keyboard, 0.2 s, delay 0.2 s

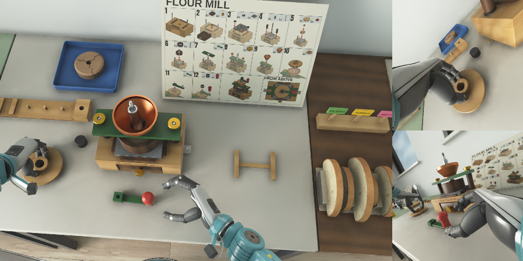R -57 869 205, -90 42 10, 0 -23 97, 54, tips 15 12 124, 24 81 125, 7 82 125. L -406 889 309, 0 100 0, -6 0 -100, 34, tips 15 -21 124, 24 -70 125, 6 -68 125. Base. Camera 918, 1 91 42, 100 -2 0

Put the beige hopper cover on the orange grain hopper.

R> x1 L> r7 x15
